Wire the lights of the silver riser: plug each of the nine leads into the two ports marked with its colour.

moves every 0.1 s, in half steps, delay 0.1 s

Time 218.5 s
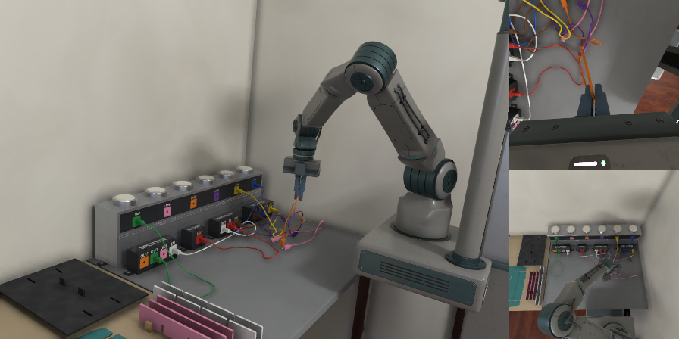C512 R543593577500600500596500473003e567489505

hold
hold
hold
hold
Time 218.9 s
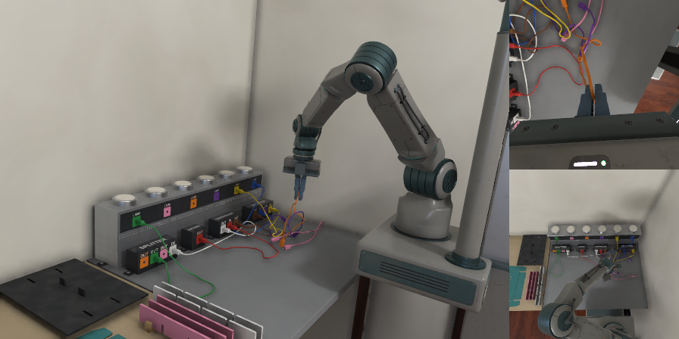C512 R543593577500600500596500473003e567489505

hold
hold
hold
hold
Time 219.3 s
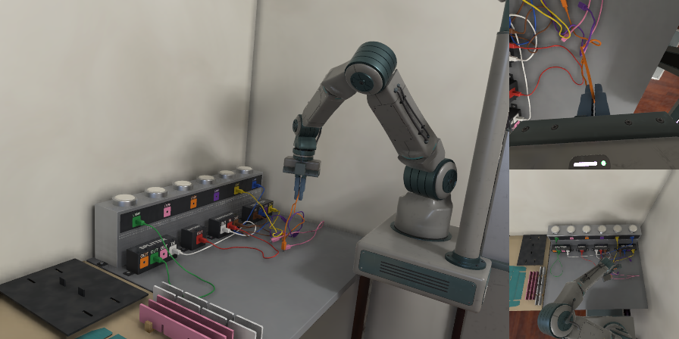C512 R543593577500600500596500473003e567489505

hold
hold
hold
hold
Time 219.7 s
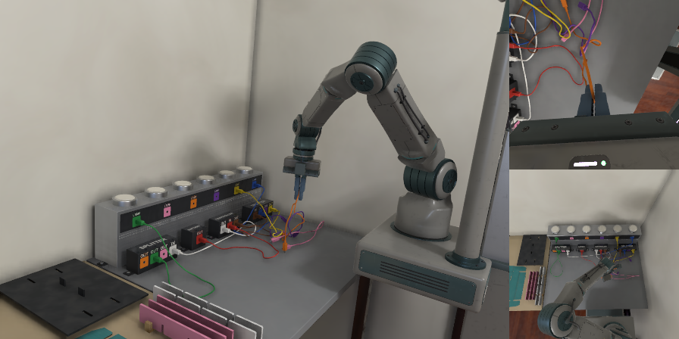C512 R543593577500600500596500473003e567489505

R498498494
R498494487
R498492475e514500474
R498488465e519500468
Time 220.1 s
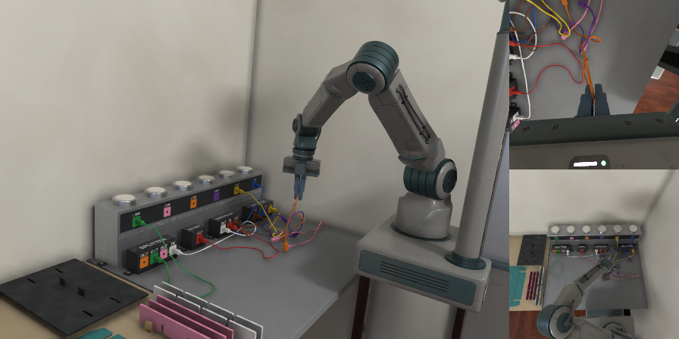C512 R543592575500600500596500473003e568489504

R495488457
R496486455
R496486455
R496484455
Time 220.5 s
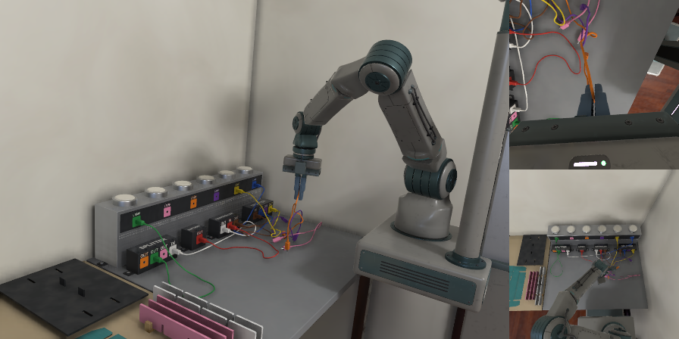C512 R542590566500600500596500473003e573489497

R496484455
R496486455
R497486453e531504464
R497486453e531506464
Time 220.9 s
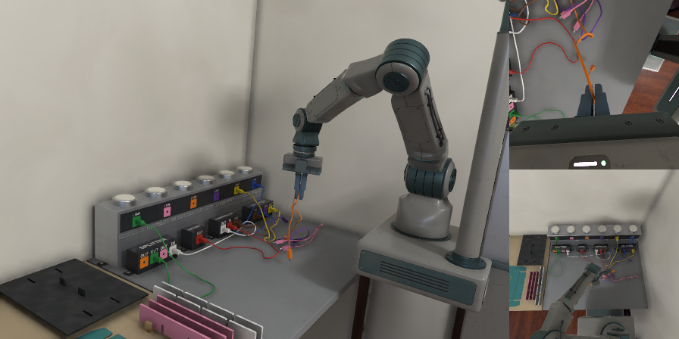C512 R541587557500600500596500473003e580488490

R495486453e532506469
R496486455e531504471
R495486457e528504474
R496488462e526504478
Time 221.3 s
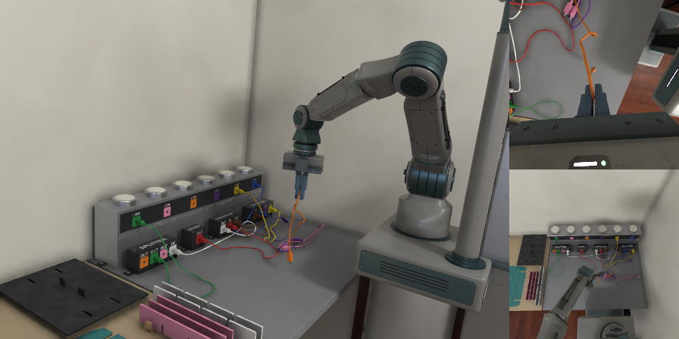C512 R540583547500600500596500473003e587489483

R497492471
R499494481
R499496491
hold
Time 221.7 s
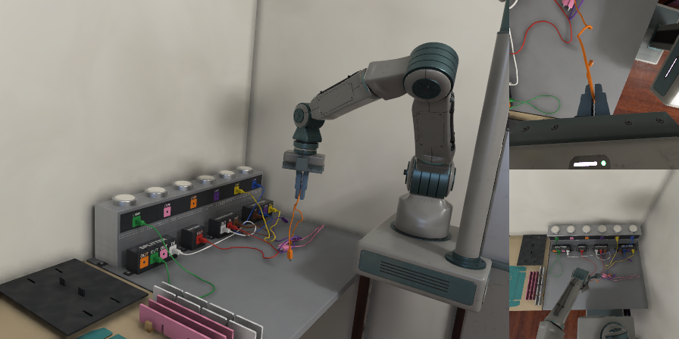C512 R539582541500600500596500473003e591490479

hold
hold
hold
hold
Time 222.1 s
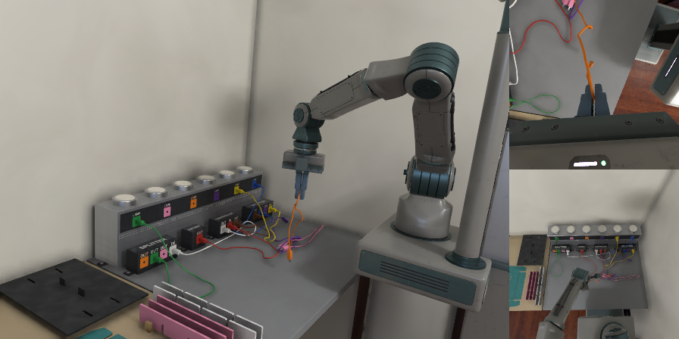C512 R539582541500600500596500473003e592490479

hold
hold
hold
hold
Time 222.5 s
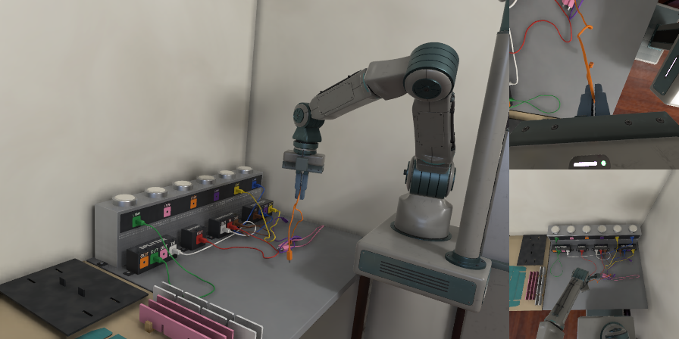C512 R539582541500600500596500473003e592490479

hold
hold
hold
R498498497
R493494490
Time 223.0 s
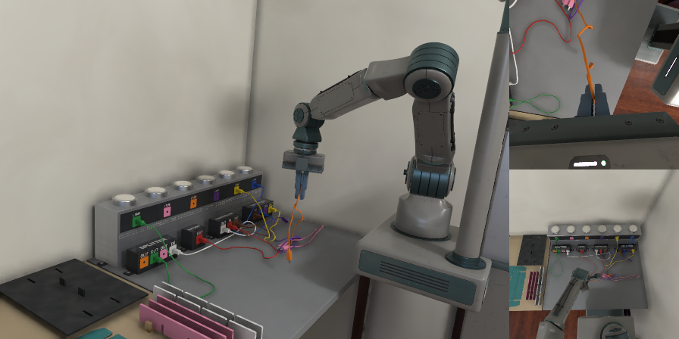C512 R539582541500600500596500473003e592490479

R489490481
R485486474
R480484467
R476482465
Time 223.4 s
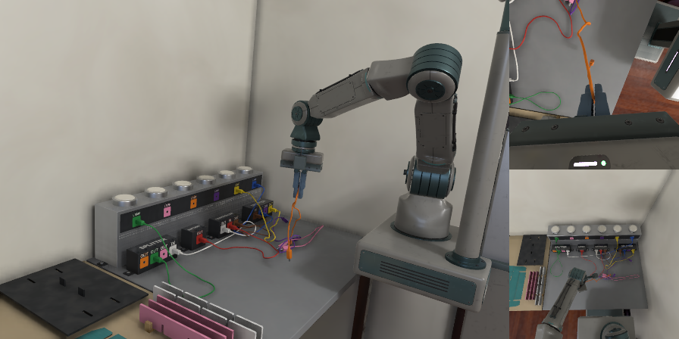C512 R537580538500600500596500473003e593490477

R478482464
R478482464
R478482464e504510488
R476482465e502510489
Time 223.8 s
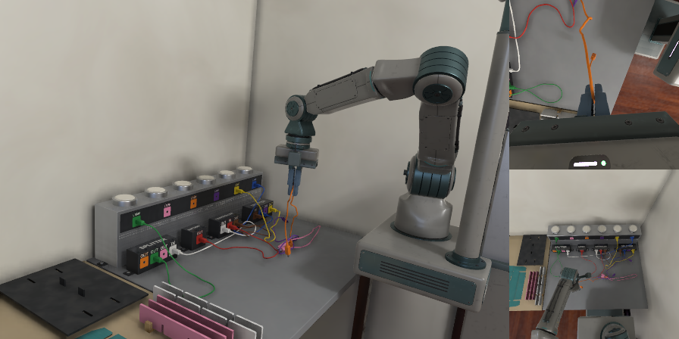C512 R532576530500600501596501473003e595492474

R478484467499498498500e503508491
R481484469
R487488477
R491492487
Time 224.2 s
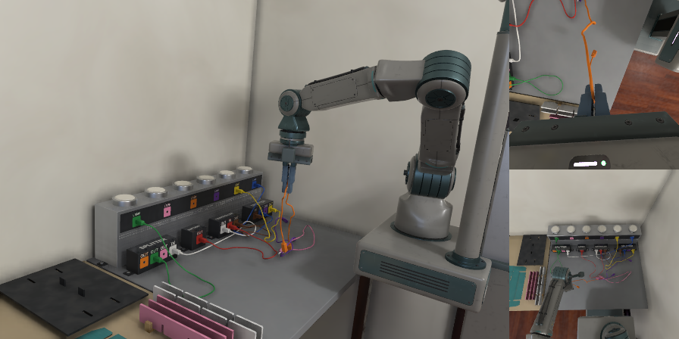C512 R527573523500600500597500474003e596494472

hold
R499498498
R500500500
hold
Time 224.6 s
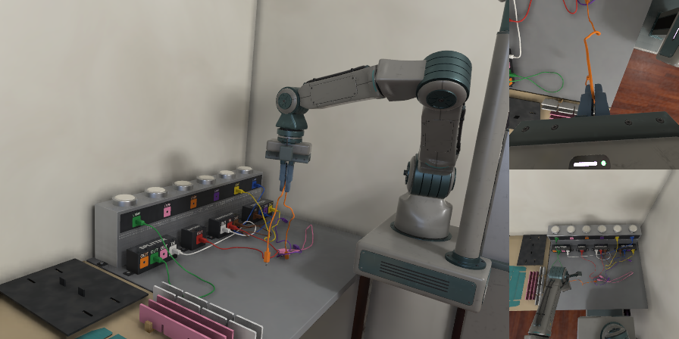C512 R526572521500600500597500474003e596494472

hold
hold
hold
hold
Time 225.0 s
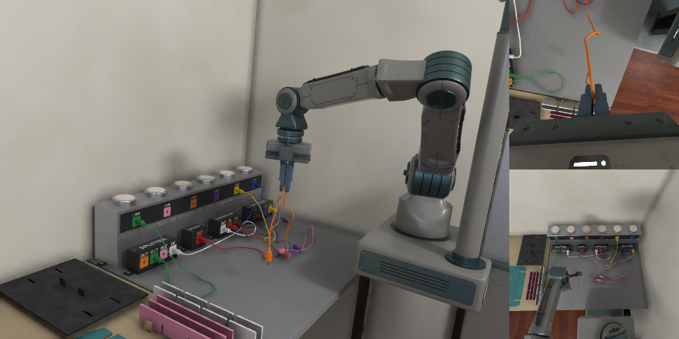C512 R526572521500600500597500474003e596494472

hold
hold
hold
hold
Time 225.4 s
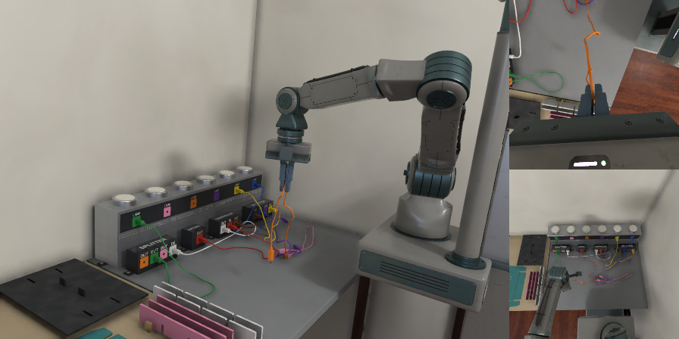C512 R526572521500600500597500474003e596494472

hold
hold
hold
hold
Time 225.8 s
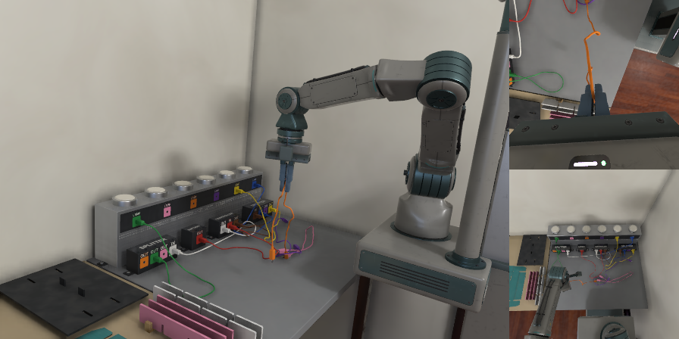C512 R526572521500600500597500474003e596494472

hold
hold
hold
hold
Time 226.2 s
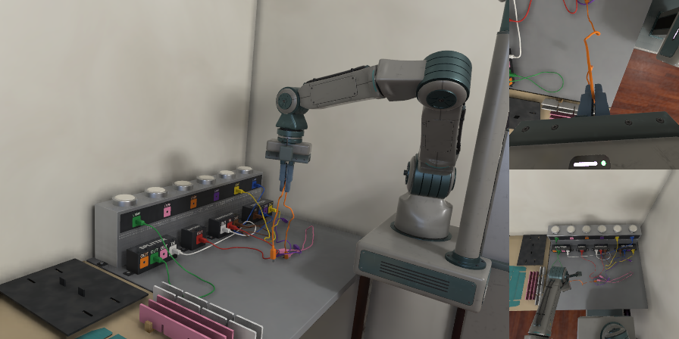C512 R526572521500600500597500474003e596494472

hold
hold
hold
hold
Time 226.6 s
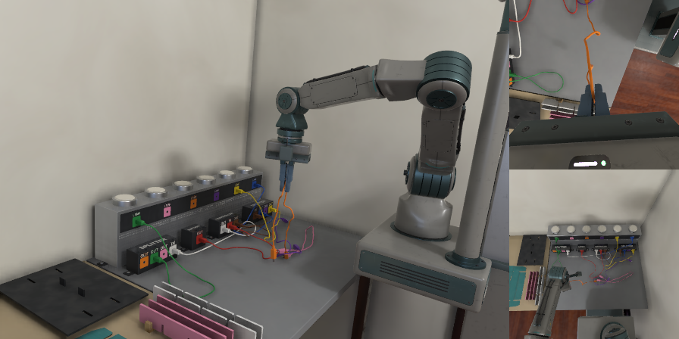C512 R526572521500600500597500474003e596494472

hold
Re505486511
Re514462534
Re517444554
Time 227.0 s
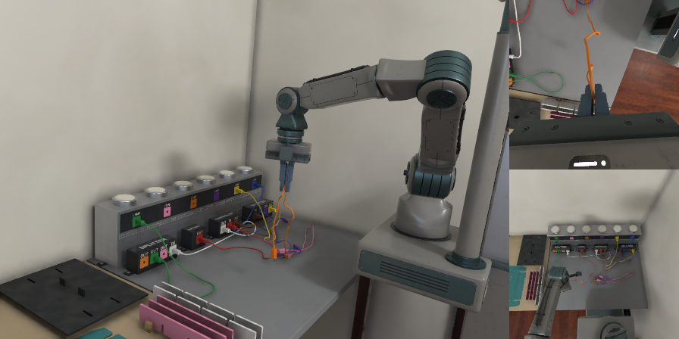C512 R526572521500600500597500474003e596493473

Re517440564
Re515444565
R501500502500502500500e513452566
Re510458565
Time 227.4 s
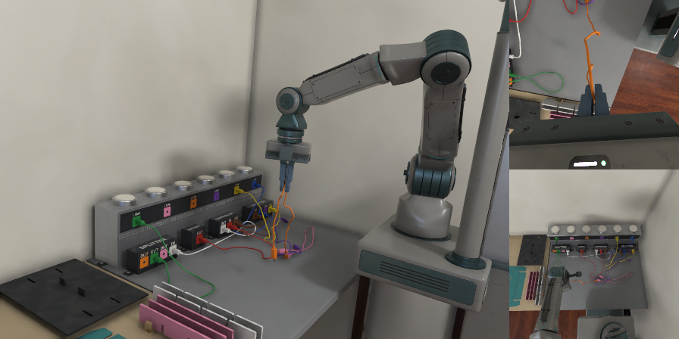C512 R526572521500600500597500474003e599481485

Re508462565
R500498500e507466563
Re504470560
Re503474558
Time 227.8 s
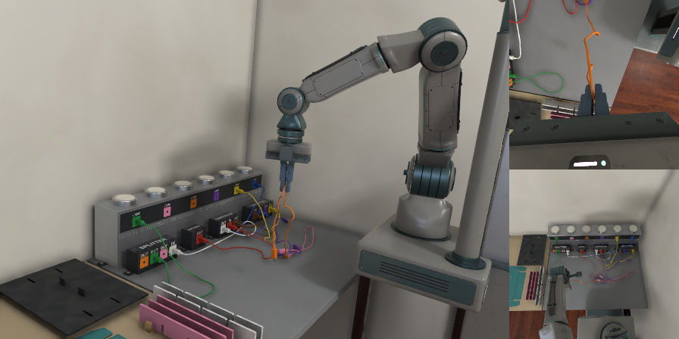C512 R526572521500600500596500473003e601473499

Re501478555
Re501484552
Re501486548
R500498500e500488543
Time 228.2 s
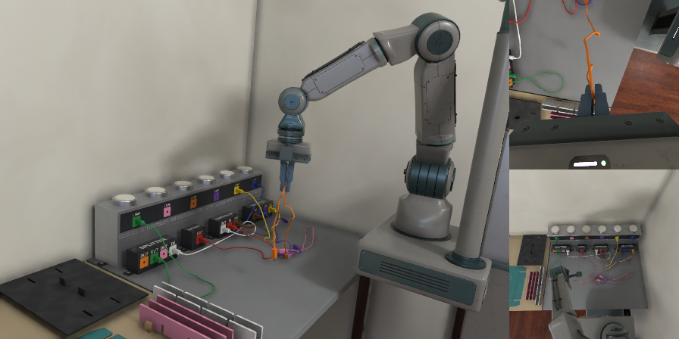C512 R526572521500600500596500474003e601469511

R502494496e502490532
R503490493e506494520
R504480485
R506470477
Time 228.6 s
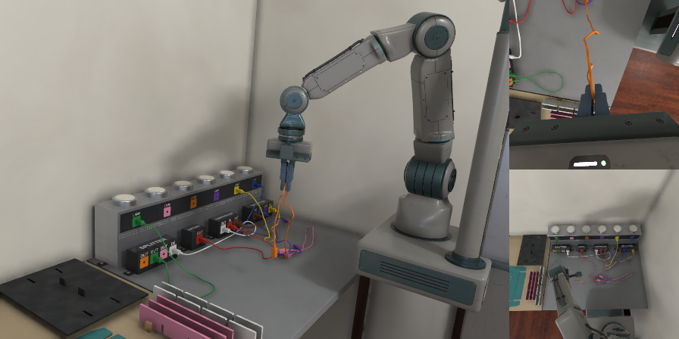C512 R526571521500600500596500474003e602467518

R507464471
R507466471
R509480470
R511500473500504500500
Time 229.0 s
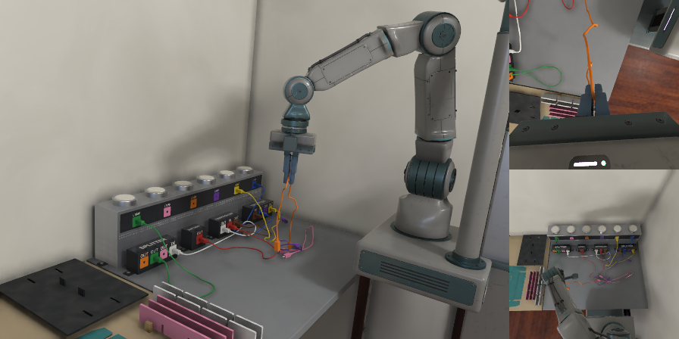C512 R527564515500600500596500473003e606465520

R516526474500506500500
R519550475500508500500
R520562477500508500500
R520566477500508500500
